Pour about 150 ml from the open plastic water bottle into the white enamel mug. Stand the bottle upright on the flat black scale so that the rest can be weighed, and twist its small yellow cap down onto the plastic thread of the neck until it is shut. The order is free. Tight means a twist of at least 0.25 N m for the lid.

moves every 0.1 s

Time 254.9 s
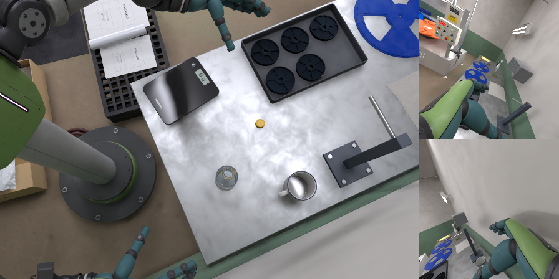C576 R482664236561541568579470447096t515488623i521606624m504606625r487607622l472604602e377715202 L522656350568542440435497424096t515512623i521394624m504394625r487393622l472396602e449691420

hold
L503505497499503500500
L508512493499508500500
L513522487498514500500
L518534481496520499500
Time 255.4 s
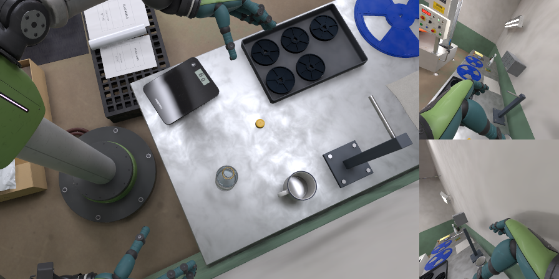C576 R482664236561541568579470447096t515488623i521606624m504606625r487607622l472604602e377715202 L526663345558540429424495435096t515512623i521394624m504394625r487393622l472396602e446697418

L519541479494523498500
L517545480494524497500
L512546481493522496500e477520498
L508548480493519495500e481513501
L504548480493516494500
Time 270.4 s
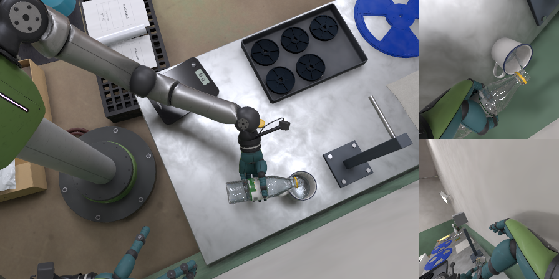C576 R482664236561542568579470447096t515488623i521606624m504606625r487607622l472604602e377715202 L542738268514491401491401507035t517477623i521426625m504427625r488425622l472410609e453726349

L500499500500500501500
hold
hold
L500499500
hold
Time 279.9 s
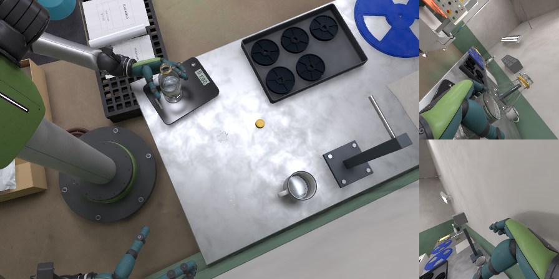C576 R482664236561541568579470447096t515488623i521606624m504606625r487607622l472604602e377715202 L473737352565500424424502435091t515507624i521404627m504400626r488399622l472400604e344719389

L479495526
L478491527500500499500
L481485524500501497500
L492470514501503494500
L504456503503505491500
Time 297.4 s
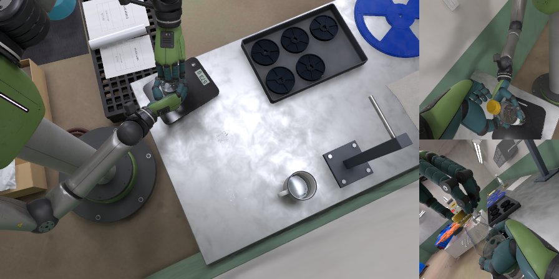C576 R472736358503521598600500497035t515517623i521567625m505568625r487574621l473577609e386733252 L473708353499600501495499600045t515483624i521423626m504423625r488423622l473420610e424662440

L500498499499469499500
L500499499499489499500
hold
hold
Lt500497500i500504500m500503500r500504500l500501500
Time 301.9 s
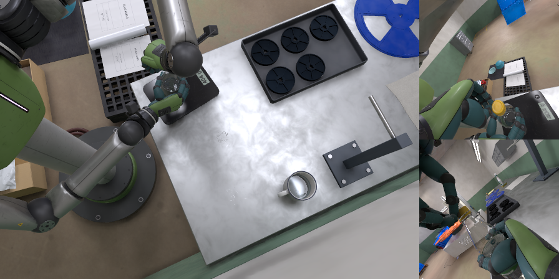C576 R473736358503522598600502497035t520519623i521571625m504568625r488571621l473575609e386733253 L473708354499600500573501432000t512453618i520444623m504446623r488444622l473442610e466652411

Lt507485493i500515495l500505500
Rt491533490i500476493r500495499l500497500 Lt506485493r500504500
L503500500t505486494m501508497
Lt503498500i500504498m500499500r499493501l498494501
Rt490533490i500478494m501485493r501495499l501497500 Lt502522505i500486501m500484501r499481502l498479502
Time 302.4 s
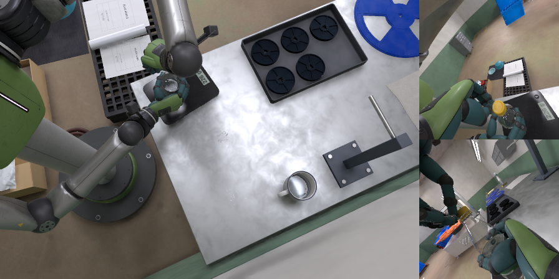C576 R473736358502521598600502497034t520519623i521570625m504568625r488570621l472574609e387733253 L473708354499600500572501431000t513451619i521443624m504446625r487444622l471442610e467651411

Lt502538506i500477501m500472501r500471500l498473500
Ri500476493 Lt502541505i500479501m500477501r501479499l501478499
L502501500t505539502i500483500m500484500l502487498
Rt494535490i499479494m501487494l501497500 Lt503515500i500492500r500493499l502493499
Ri499481495m501488495 Lt500501500l501497499
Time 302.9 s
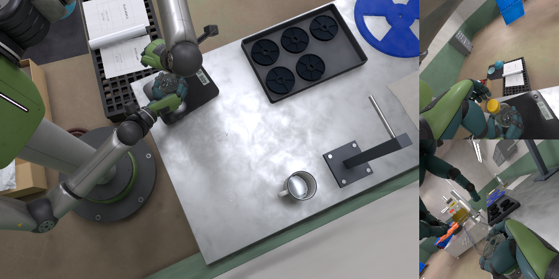C576 R472736358502521598600501497034t515518623i521567624m505567624r488570621l473575609e386734253 L473708354500600500572500431065t516497624i521416625m504416625r487417622l472413610e466651411

Lt499494501
hold
hold
Lt500499500
L500500500500498500500
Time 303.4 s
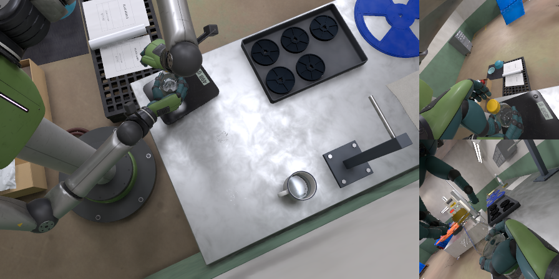C576 R472736358503521598600501497034t515518623i521568625m505567624r488570621l473575609e386734253 L473708354500600500573500431060t515491625i521416626m504416625r487415621l472413609e466651411

L501499500500491500500
L501499501500482500500
Rt497535490m500488495l501497500 L501499502500472500500
L501500501500463500500
L502500501500456500500
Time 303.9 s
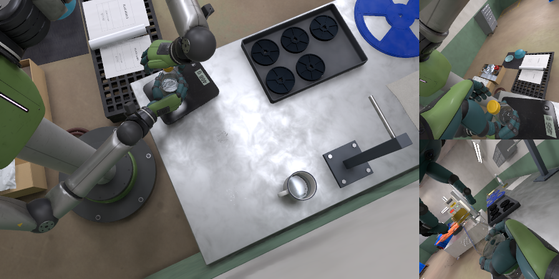C576 R472736358503521598600501497034t515518623i521568625m505567624r488570621l474575609e386734253 L474708354500600500597500475060t515491625i521416626m504416625r487415621l472413609e463653416

L502500502500455499500
L501500502500461500500
L501500501499471500500
L501500500499484500500
hold
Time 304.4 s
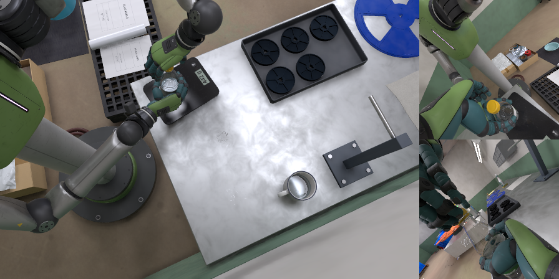C576 R472736358503521598600500497034t515518623i521568625m505567624r488570621l473575609e386734253 L474707355500600500596500529060t515491625i521416626m504416625r487415621l472413609e453656425

hold
R500499500502500498500 L498501499t500498500i500502500m500503500r500503500l500503500
R500498500503500497500t498535490l500498500 L496501499t500496500i500504500m500505500r500505500l500505500
R500498500505500495500 L494502497i500505500m500505500r500505500l500505500
R500499500506500494500 L492502496t500496500i500505500m500505500r500505500l500505500
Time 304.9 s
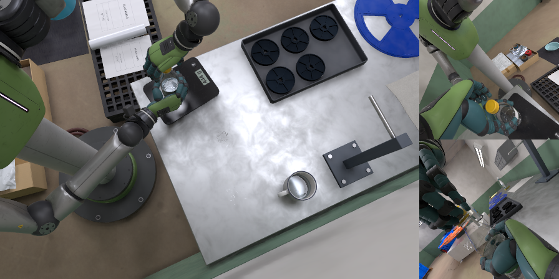C576 R472735358504515599600495497034t513518623i521567625m504567624r488571621l473576609e387733251 L472708354500600500596500528052t515487625i521420626m504421626r487420621l472419609e453656425

R500500499504500495500t501535491l500497500 L493501497t500496500i500505500m500504500r500505500l500504500
R499501499502500498500 L496500499t500496500
R499502500501500499500 Lt500500499i500501500m500501500
R500503500 Lt500494499i500504499m500503499
Lt500498500i500501500m500501500
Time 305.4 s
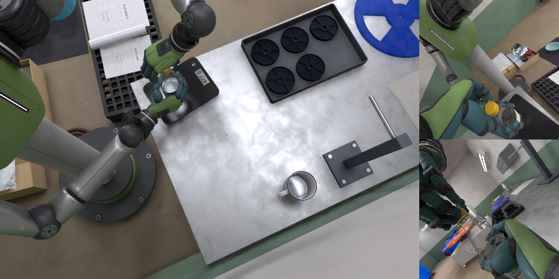C576 R472736358504512599600492497034t514518623i521568625m505567624r488571621l473576609e389731248 L471708353500600500596500528041t515482624i521426625m504425625r487424621l472422609e452656426

Lt500495500i500503500m500501500
Lt500501500i500498500m500499500
Lt500501500
hold
hold
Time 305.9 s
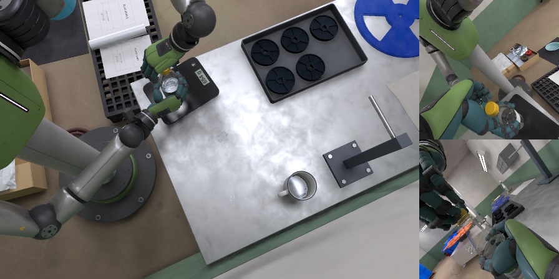C576 R472736358504512599600492497034t514518623i521568625m505567624r488571621l473576609e389731248 L471708353500600500596500528042t515481624i521425625m504425625r487424621l472422609e452656426

Rt501535491m500488496r500494498l499497500 Lt500498500i500502500m500502500r500503500l500503500
Lt500495500i500504500m500505500r500505500l500505500
Lr500505500l500505500
Lt500496500i500504500m500505500r500505500l500505500
Lt500497500i500504500m500505500r500505500l500505500
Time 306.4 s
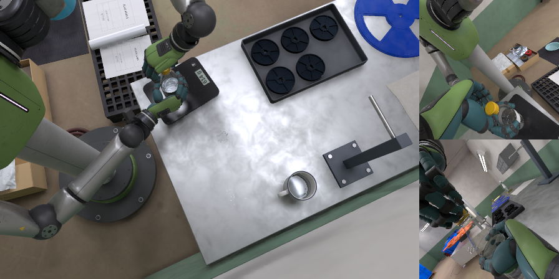C576 R472736358504512599600492497034t515518623i521568625m504567625r488570621l473576609e390731248 L471708353500600500596500528031t515476624i520429625m504431625r487431621l472429609e452656426

Lt500497500i500504500m500505500r500505500l500505500
Lt500501500i501504500m500505500r500505500l500505500
Li501504500m500502500r500505500l500505500
Li500504500m500499500r500505500l500505500
Li500504500r500505500l500505500
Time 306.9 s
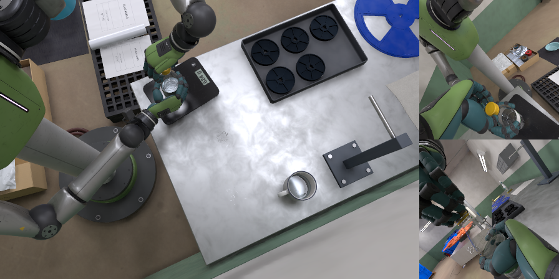C576 R472736358504512599600492497034t515518623i521568625m504567625r488570621l473576609e390731248 L471708353500600500596500528028t515478624i521435625m504434625r487439622l472437609e452656426

Lt500492499i500502499m500503499r500501500l500501500
Lt501480495i499508497m501507498
Lt502474492i499512496m501508497r500499500
Rt502535491i499480494r500495499l499497500 Lt502477493i499513496
L500500499t502477493i500514496m500508497r500501500l500501500
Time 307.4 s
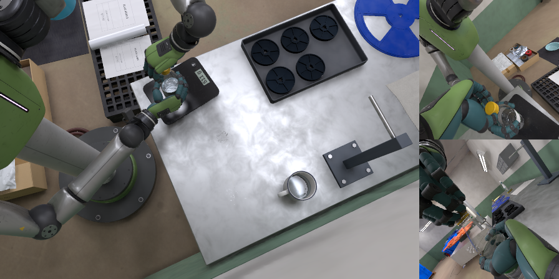C576 R472736358504512599600491497034t515518623i521568625m504567625r488570621l473576609e390731248 L471708353500600500596500528024t516474624i521435625m504435625r487439622l472437609e452656426

hold
L500500500t501477493
hold
L500500500500501500500
L500500500500510500500
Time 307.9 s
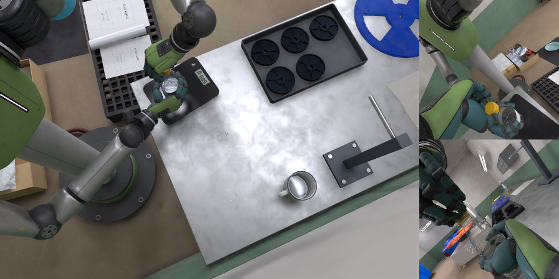C576 R472736358504512599600491497034t515518623i521568625m504567625r488570621l473576609e389731248 L471708353500600500597500526023t516474624i522435625m503435625r487440622l472438609e453656425

L500500500500520500500e513494489
L501500500500525500500t501474491i498515495m501509497
Rl500496500 L501500500500524500500t500471489i498517494m501509497
L500500500500515500500t498468487i499519493m501510496
Lt495469488m501509497
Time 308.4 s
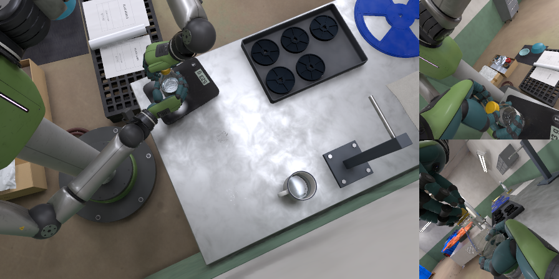C576 R472736358505512599600491496034t516518623i521568625m504567625r488570621l473575609e389731249 L471708353500600499600500491021t522472624i521435625m503437625r487440622l472438609e459654420

Lt493469488i500520493
L500500500501501500500
hold
Lt491469487m501509496
L500500501500502500500
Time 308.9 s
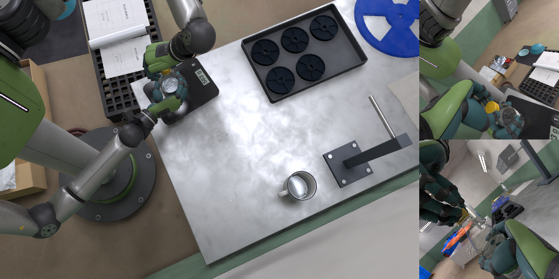C576 R472736358505512599600491496034t516518623i521568625m504567625r488570621l473575609e389732249 L471708353500600500600500491021t522472624i521435625m503437625r487440622l472438609e459654419

L500500501500509500500
L500500500500516500500t490469487
L500500500500513500500
L500500500
hold
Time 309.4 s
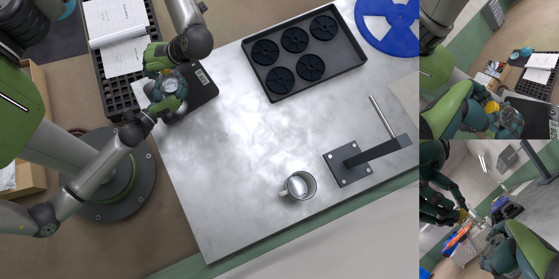C576 R472736358505512599600491496034t516518623i521568625m504567624r488570621l473575609e388732250 L471708353500600500597500476021t521472624i521434625m503437625r487440622l472438609e461654417

Lt489470487
Rt500527494i499485496m501492497r500496499l500497500 L500500500500500500500t496478492i499515495m501507497
Rt500509499i500495499m500497499r500499500l500499500 L500500500500492500500t496492498i500505499m500502499
Rt500499500i500501500m500501500r500501500l500501500 L499500500500483500500t500501500i500499500m500499500r500499500l500499500
Rt500499500r500501500l500501500 L499500500500478500500m500499500r500498500l500498500
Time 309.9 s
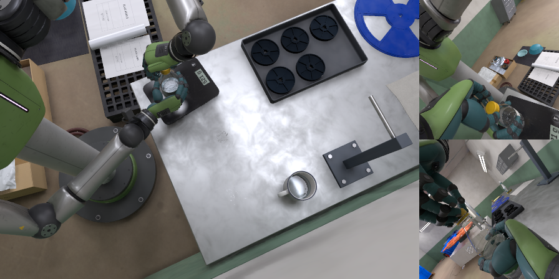C576 R472736358505512599600491496040t516514623i521570625m504568625r488571621l473576609e389732249 L471708353500600500600500493025t521475624i521433626m503436625r487440622l472438609e459654419

Rt499500500i500501500m500501500r500502500l500502500 L499500500500477499500t500501500i500498500m500498500r500497500l500497500
Rt499500500m500502500r500502500l500502500 L500500500500479499500t500501500i500498500m500498500r500497500l500497500
Rt499497500i500506500m500507500r500507500l500504500 L500500500499482500500t499504500i500495500m500494500r500493500l500493500
Rt499490501i500515500m500514500r500513500l499510500 L500500500499486500500t497510500i500490500m501489500r500486500l500487500
Rt499484500i500522499m500519500r500515500l500511500 L500499500500489500500t496514500i500486500m501485500r500481500l500485500
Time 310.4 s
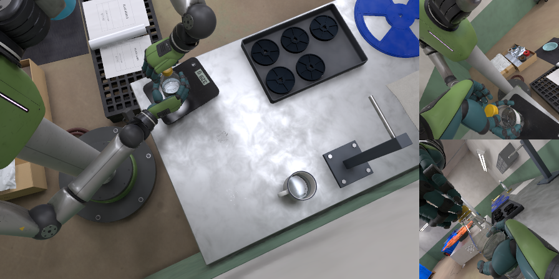C576 R472737358504512599600492497052t515510624i521579625m504576625r488579622l473583609e389731248 L471708353500600500597500525037t520479624i521427626m503428625r487431622l472429609e453656425

Rt500483500i500524498m500520500r500517500l500511498 L499495500500492500500t496515500i500485500m501484500l500481500
Rt500484499i500517500m500519500r500517500l499514495 L500489500500494500500i500491500r500488500
Ri500511500m500516500r500513500l499513494 L502480500500492500500t498505500
Rt500495499m500510500r500508500 L504473501500488500500t499501500
Rr500506500l500504498 L509472503500485500500
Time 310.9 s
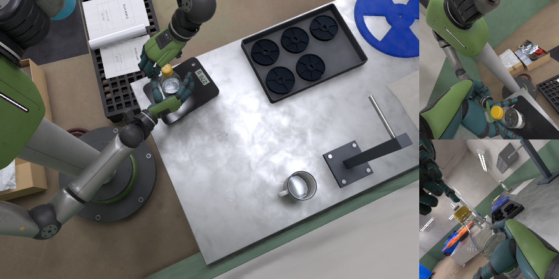C576 R472736358504512599600492497096t515488623i521606624m504605625r488604622l473601604e389731248 L472698353500600500590500544066t515494624i521413626m504413625r487412622l472412610e450656428

L515474505500484500500
L518475505500484500500
R500499499 L519477506500485500500
R499498491 L515483505500489500500
R499496481 L510488503500492500500
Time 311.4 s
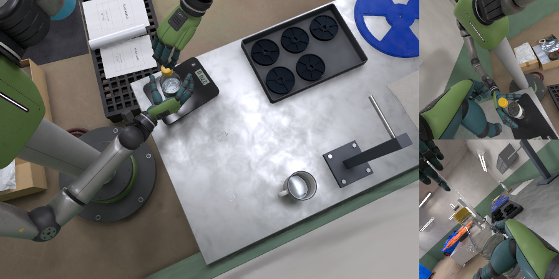C576 R472736357504512599600492497096t515488623i521606624m504606625r488607622l472605602e389731247 L480687356500600500576500565066t515494624i521413626m504413625r487412622l472412610e448656429

R499493469 L505494501
R499490460
R499490457
R498490458
R498492466
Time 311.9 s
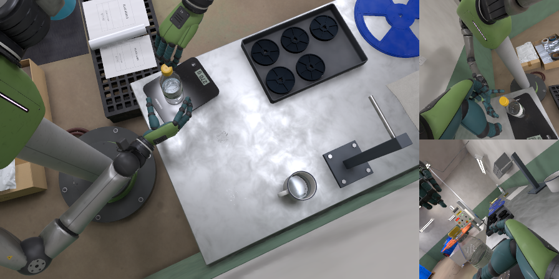C576 R471731334505512599600492496096t515488623i521606624m504606625r488607622l472605602e388726227 L481686356500600500574500567066t515494624i521413626m504413625r487412622l472412610e448655429

R499494476
R500497488 L500500500500499500500
R500499497
hold
R500500500
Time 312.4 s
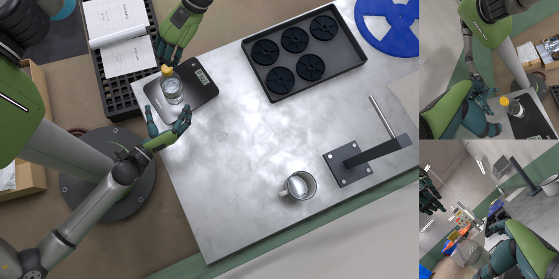C576 R471730330504512599600492497096t515488623i521606624m504606625r488607622l472605602e388722220 L481686356500600500573500568066t515494624i521413626m504413625r487412622l472412610e448656429

hold
hold
hold
hold
hold
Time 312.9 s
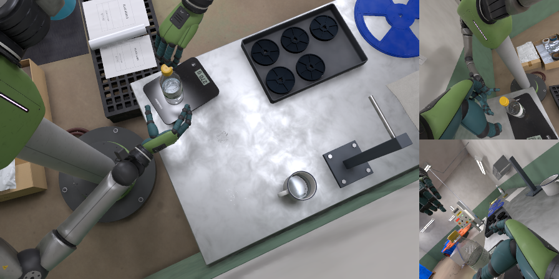C576 R471730330504512599600492497096t515488623i521606624m504606625r488607622l472605602e388721220 L481686356500600500573500568066t515494624i521413626m504413625r487412622l472412610e448656429

hold
hold
hold
hold
hold
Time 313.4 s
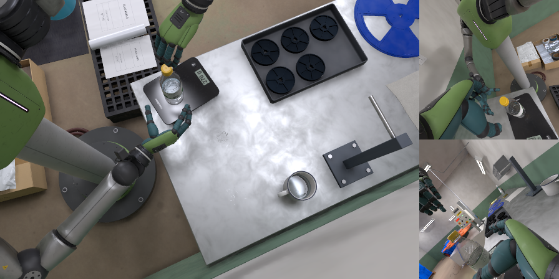C576 R471730330504512599600492497096t515488623i521606624m504606625r488607622l472605602e388721220 L481686356500600500573500568066t515494624i521413626m504413625r487412622l472412610e448656429

hold
hold
hold
hold
hold
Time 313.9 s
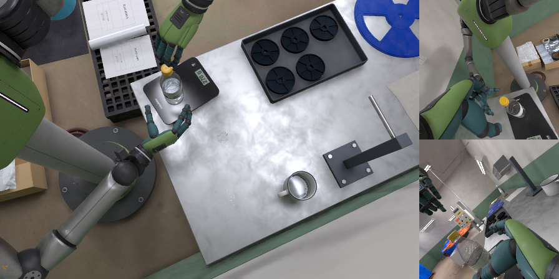C576 R471730330504512599600492497096t515488623i521606624m504606625r488607622l472605602e388721220 L481686356500600500573500568066t515494624i521413626m504413625r487412622l472412610e448656429

done
